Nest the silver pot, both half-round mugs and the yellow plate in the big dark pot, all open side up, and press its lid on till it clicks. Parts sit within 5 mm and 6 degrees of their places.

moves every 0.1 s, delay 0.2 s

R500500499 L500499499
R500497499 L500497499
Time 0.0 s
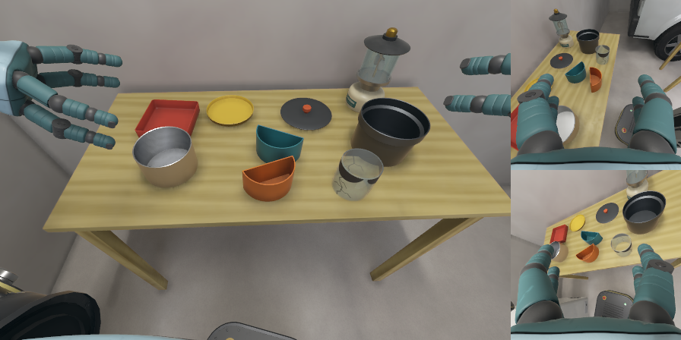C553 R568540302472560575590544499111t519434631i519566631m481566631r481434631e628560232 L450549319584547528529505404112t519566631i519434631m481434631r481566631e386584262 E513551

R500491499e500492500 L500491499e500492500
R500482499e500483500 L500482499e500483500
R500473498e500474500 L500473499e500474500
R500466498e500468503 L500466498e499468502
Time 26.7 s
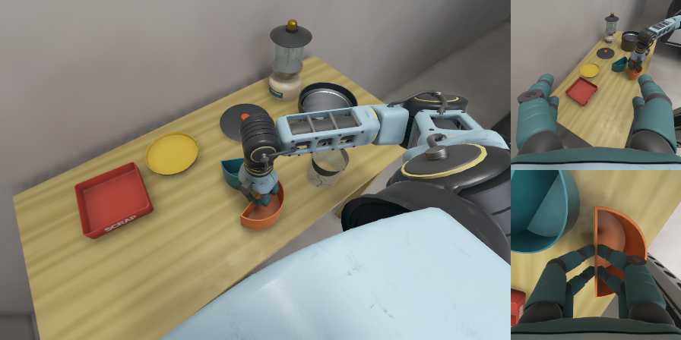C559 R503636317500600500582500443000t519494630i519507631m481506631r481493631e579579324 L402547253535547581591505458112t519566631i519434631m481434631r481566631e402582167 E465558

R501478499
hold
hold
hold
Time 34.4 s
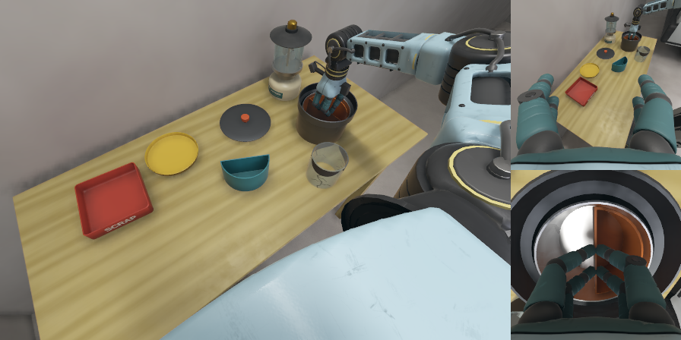C559 R558637395505600503575494565000t519493630i519507631m481507631r481493631e586556327 L402547253535547581591505458112t519566631i519434631m481434631r481566631e402582167 E465558

Rt500493500i500506499m500507499r500493499
Rt500493501i500506500m500508500r500492500
Rt500496501m500505500r500495500
Rm500502500r500498500
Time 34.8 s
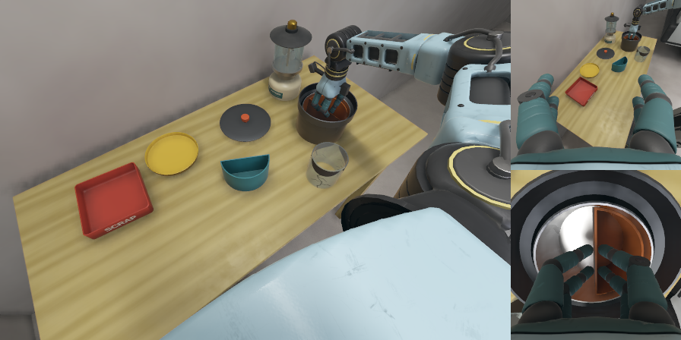C559 R558638395505600503575494565008t519487630i519512631m481512631r481488631e585556328 L402547253535547581591505458112t519566631i519434631m481434631r481566631e402582166 E465558

hold
hold
R501487499
R500473499
R499455497501499500500
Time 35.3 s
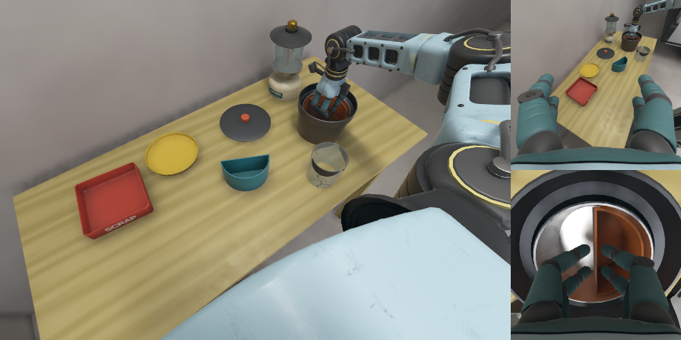C559 R558637395505600503575494565014t519485631i519515631m481516631r481485631e585556328 L402547253535547581591505458112t519566631i519434631m481434631r481566631e402582167 E465558

R495446495502496500500
R486451488505491501500
R476464480509486501500
R467480473512483500500
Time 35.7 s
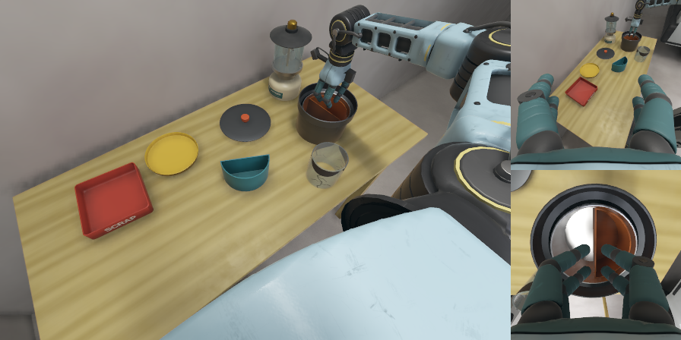C559 R557624394505600505574493567014t519485631i519515631m481516631r481485631e589553325 L402547253535547581591505458112t519566631i519434631m481434631r481566631e402582166 E465558

R461491468513481500500
R456498465512480500500
R452501462511479501500
R449503460509477500500
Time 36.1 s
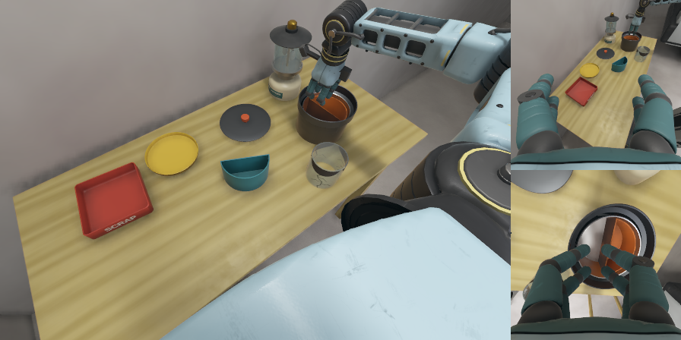C559 R546617386503598519560483578014t519485631i519515631m481516631r481485631e595552320 L402547253535547581591505458112t519566631i519434631m481434631r481566631e402582167 E465558

R447504458506477500500
R445504458503476499500
R445505458499477498500
R446506460495477497500e475501523
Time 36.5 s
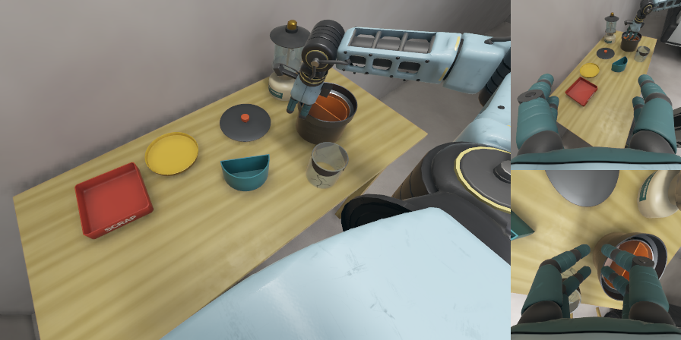C559 R530618374497596529539475588014t519485631i519515631m481516631r481485631e596552319 L402547253535547581591505458112t519566631i519434631m481434631r481566631e402582167 E465558

R448507461492478496500e470499526
R452509464490478496500
R456511467488479495500
R460514470487481495500
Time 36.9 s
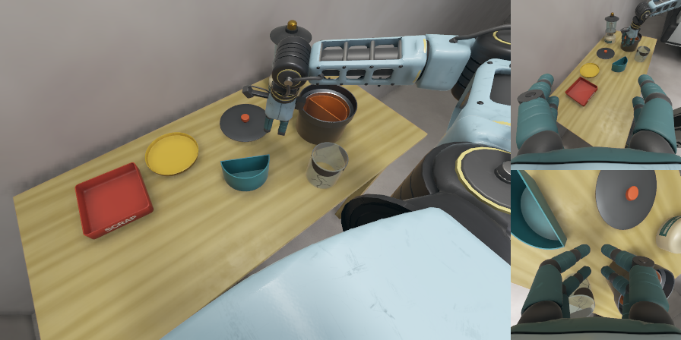C559 R512621361494597523515478596014t519485631i519515631m481516631r481485631e589553325 L402547253535547581591505458112t519566631i519434631m481434631r481566631e402582167 E465558

R464517473487483495500
R470519478489486495500
R476520482490488496500
R483519487493491498500
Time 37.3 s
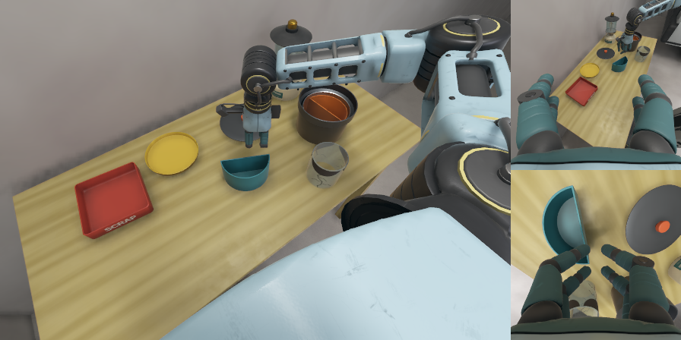C559 R499626351498600507491493599014t519485631i519515631m481516631r481485631e573554334 L402547253535547581591505458112t519566631i519434631m481434631r481566631e402582167 E465558

R489517491495493499500
R495512494
hold
hold
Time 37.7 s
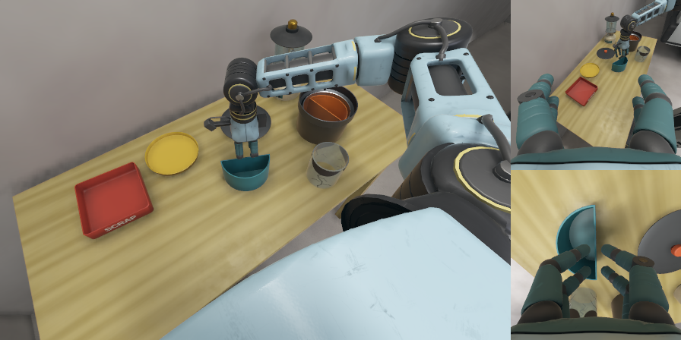C559 R494631347500600500483500599014t519485631i519515631m481516631r481485631e568556336 L402547253535547581591505458112t519566631i519434631m481434631r481566631e402582167 E465558

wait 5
R501500500
hold
hold
R501499500
hold
hold
R501505500
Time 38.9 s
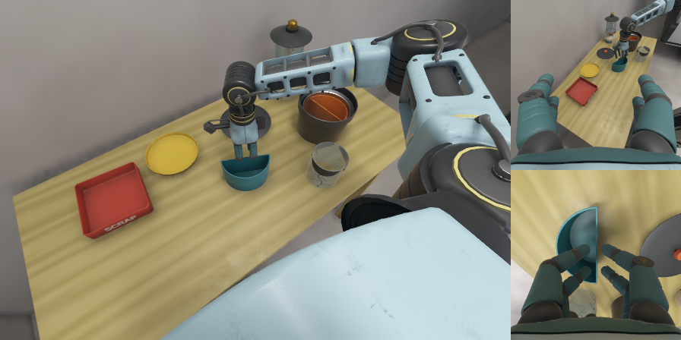C559 R494632347500600500482500598014t519485631i519515631m481516631r481485631e567557336 L402547253535547581591505458112t519566631i519434631m481434631r481566631e402582167 E465558

R501510500
R501514500
R501514500
R501514500
R501513500
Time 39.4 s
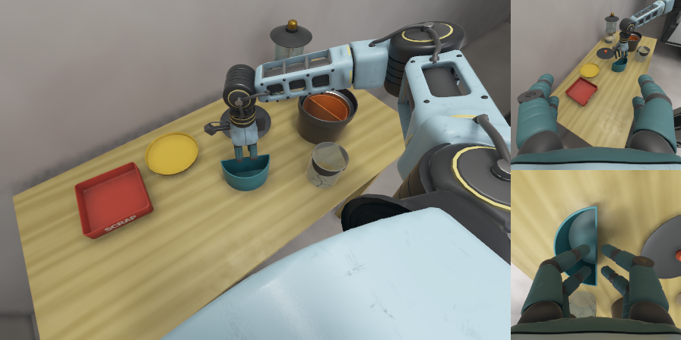C559 R494635347500600500482500598014t519485631i519515631m481516631r481485631e566557336 L402547253535547581591505458112t519566631i519434631m481434631r481566631e402582167 E465558

R501510499
hold
hold
Rt500504500i500496500m500495500r500504500
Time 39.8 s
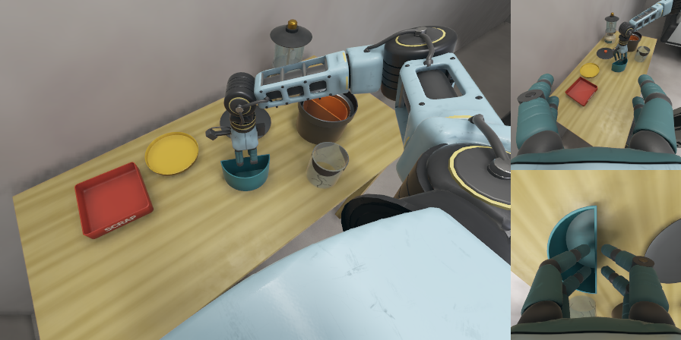C559 R494639347500600500482500598014t519485631i519515631m481516631r481485631e565559336 L402547253535547581591505458112t519566631i519434631m481434631r481566631e402582167 E465558

hold
Rt500504500i500496500m500495500r500504500
Rt500505500i500496500m500495500r500504500
Ri500496500m500495500r500504500
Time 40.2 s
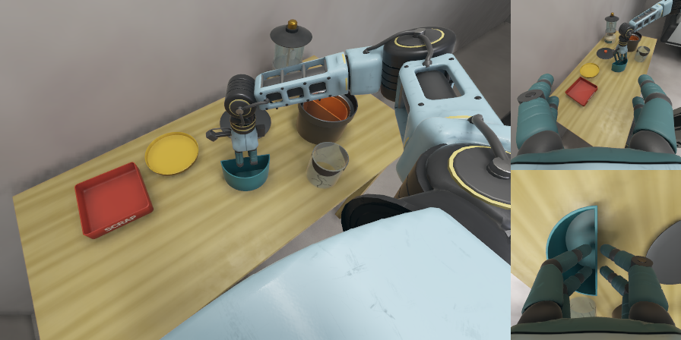C559 R494640347500600500482500598009t519488631i519513631m481513631r481487631e565559336 L402547253535547581591505458112t519566631i519434631m481434631r481566631e402582167 E465558

Rt500505500i500496500m500495500r500504500
R501499500t500503500i500495500m500495500r500505500
R501494500t500503499i500495498m500494498r500505498
R501487500t500511494i500483491m500483490r500517491
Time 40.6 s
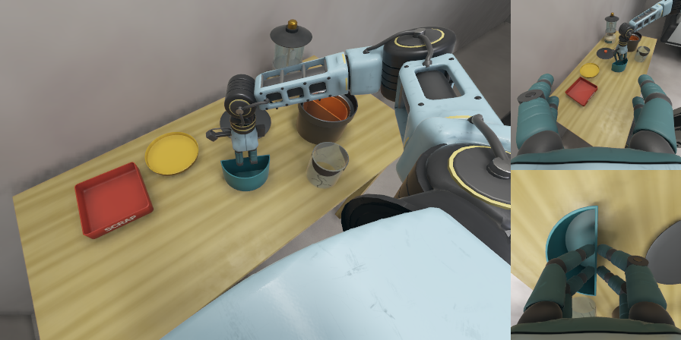C559 R494640347500600500482500598001t519492631i519509631m481508631r481491631e565559336 L402547253535547581591505458112t519566631i519434631m481434631r481566631e402582167 E465558

R501475500t500518489i500473483m500473482r500527483e504489500
R501465499t500519488i500471481m500471480r500529480e505485500
R501463499r500528481
R501467499
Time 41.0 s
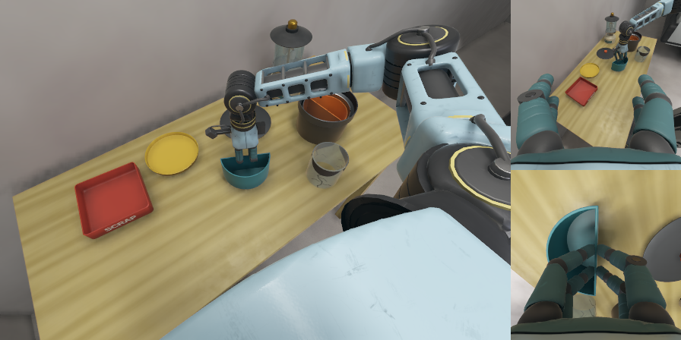C559 R494636347500600500482500598000t519494630i519507631m481506631r481493631e566558336 L402547253535547581591505458112t519566631i519434631m481434631r481566631e402582167 E465558

R500478499t500518490i500472482
R500488500
hold
R501498500
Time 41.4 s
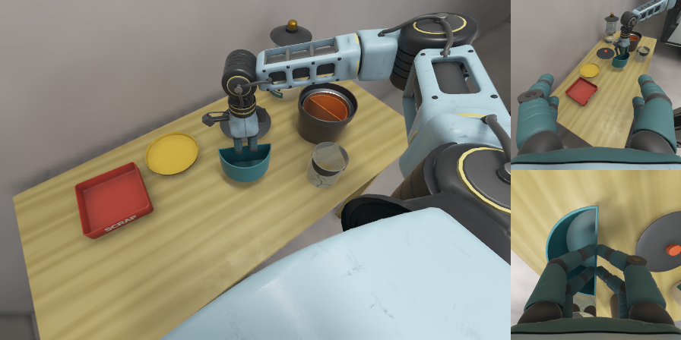C559 R494625347500600500482500598000t519494630i519507630m481506631r481493630e568554336 L402547253535547581591505458112t519566631i519434631m481434631r481566631e402582167 E465558

hold
hold
R504487501500502500500
R507473504500505500500
R516458510500509500500
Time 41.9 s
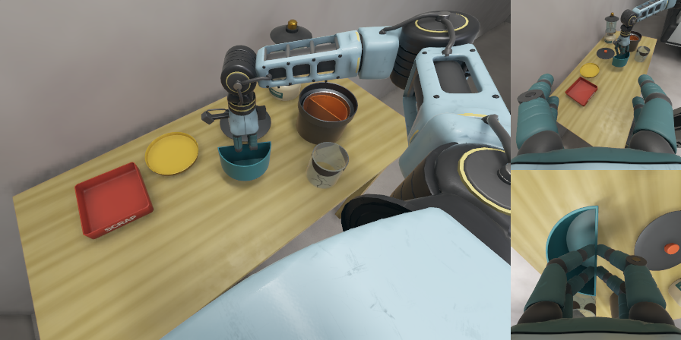C559 R494625347500600500482500598000t519494630i519507630m481506631r481493630e568553336 L402547253535547581591505458112t519566631i519434631m481434631r481566631e402582167 E465558

R524451516500513500500
R535450524500517500500
R542454529500520499500
R549464534500522499500
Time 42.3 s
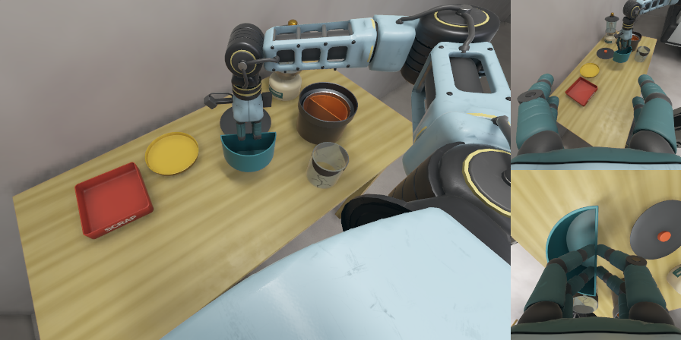C559 R499612351500600500492500600000t519494630i519507630m481506631r481493630e575549334 L402547253535547581591505458112t519566631i519434631m481434631r481566631e402582167 E465558

R554473538500524499500
R557484540500524500500
R559491541500525500500
R560496542500525499500
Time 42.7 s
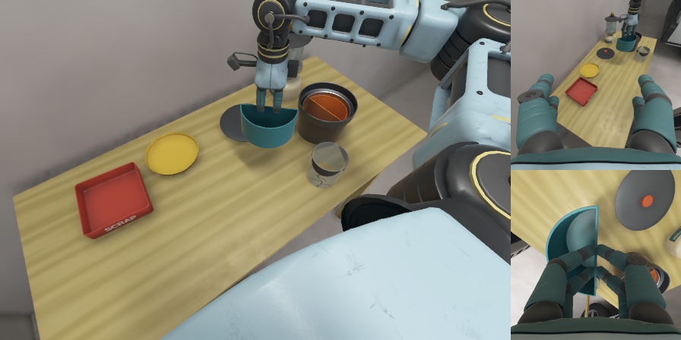C559 R511602361500600500513500599000t519494630i519507630m481506631r481493630e582548330 L402547253535547581591505458112t519566631i519434631m481434631r481566631e402582167 E465558

R560499542500525499500
R559501541500525499500
R557503540501525499500
R554505537501524499500
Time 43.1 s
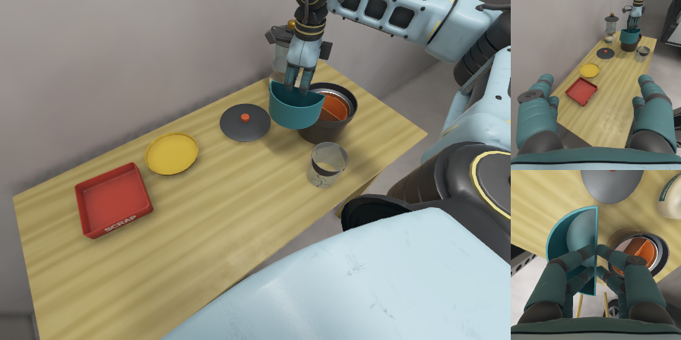C559 R530599374500600499540501592000t519494630i519507630m481506631r481493630e589549326 L402547253535547581591505458112t519566631i519434631m481434631r481566631e402582167 E465558

R550508535501523499500
R544511530501520499500
R536513524501517499500
R526515517501513499500e497499503 Le500500499
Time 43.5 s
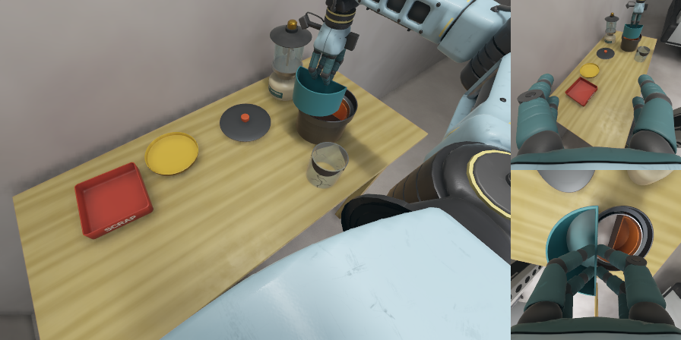C559 R547601387499600499563501578000t519494630i519507630m481506631r481493630e590549324 L402547253535547581591505458112t519566631i519434631m481434631r481566631e402582167 E465558

R517515511501509499500
R509510506
hold
hold
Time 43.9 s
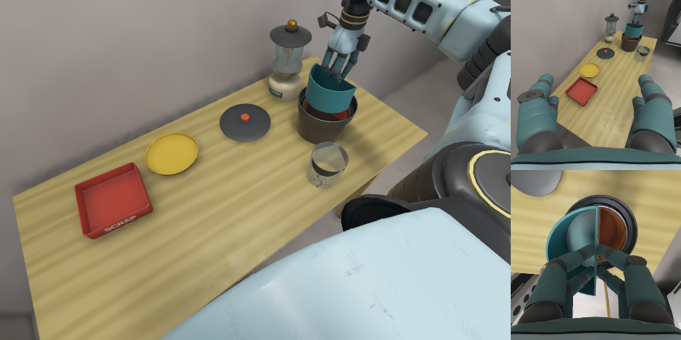C559 R556605394500600499574501567000t519494630i519507630m481506631r481493630e589549325 L402547253535547581591505458112t519566631i519434631m481434631r481566631e402582166 E465558

R500500499
hold
hold
hold
Rt500517491i500472481r500528481
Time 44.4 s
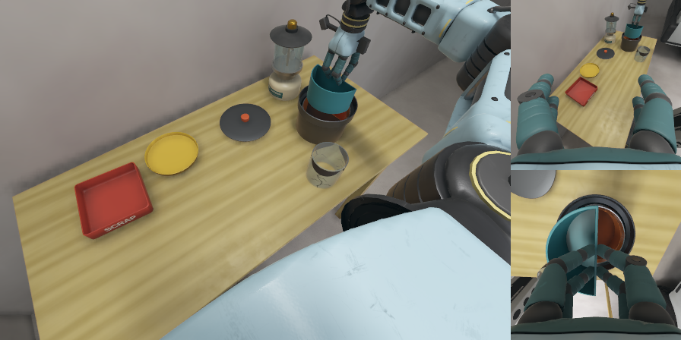C559 R557607395500600500576500565000t519494630i519507630m481506631r481493630e589549325 L402547253535547581591505458112t519566631i519434631m481434631r481566631e402582166 E465558

R499499498
hold
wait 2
R500499499500500501500
hold
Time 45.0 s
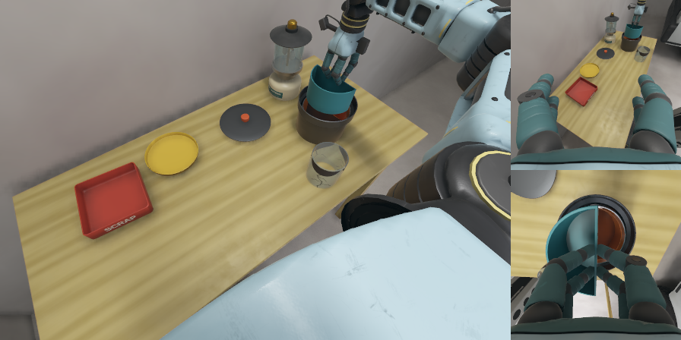C559 R557607395501600500576500565000t519494630i519507630m481506631r481493630e589549325 L402547253535547581591505458112t519566631i519434631m481434631r481566631e402582166 E465558

hold
R500505497499499501500
R500512496499498502500
R500519496
R500523497
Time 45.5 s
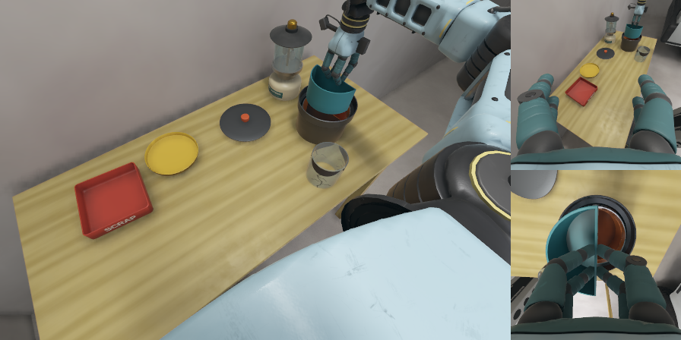C559 R557607395500600500575500566000t519494630i519507630m481506631r481493630e589549325 L402547253535547581591505458112t519566631i519434631m481434631r481566631e402582166 E465558

R500525498
R500527498
R500531499
R501536499
